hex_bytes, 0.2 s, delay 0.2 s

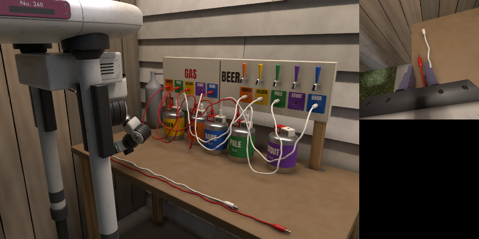R -306 480 1190, -65 55 53, 63 0 77, 28. Base. Camera 539, 0 27 96, 100 1 0

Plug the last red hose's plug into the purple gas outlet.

7F27FF8138048067FBBFD800800800
